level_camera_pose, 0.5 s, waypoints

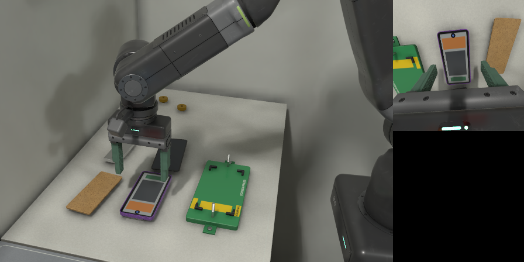R -95 488 688, 0 100 0, -97 0 23, 84. Camera 566, 1 50 87, 100 -3 0
R476622422500600500403500523084

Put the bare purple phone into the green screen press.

R478636424500600500402500522084
